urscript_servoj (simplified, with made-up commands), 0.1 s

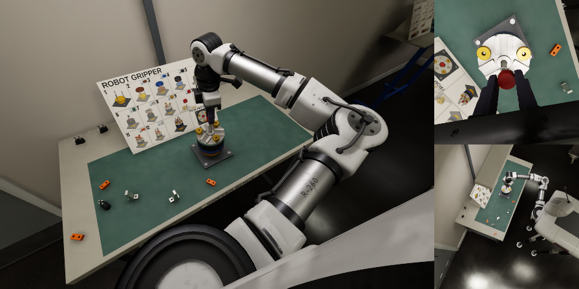R joints 75 98 -80 107 101 -98 129, 680 -169 1051, 0 0 -100, -99 10 0, 25. Torso joints 684. Base. Head -21 51. Camera 242 -27 1470, 59 -22 -78, -36 -93 0
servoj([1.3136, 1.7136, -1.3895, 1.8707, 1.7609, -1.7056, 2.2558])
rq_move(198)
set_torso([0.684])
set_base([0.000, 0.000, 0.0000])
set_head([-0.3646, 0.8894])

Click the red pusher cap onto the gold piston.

servoj([1.3079, 1.6940, -1.4117, 1.8758, 1.7317, -1.6862, 2.2606])
rq_move(255)
set_base([0.000, 0.000, -0.0003])
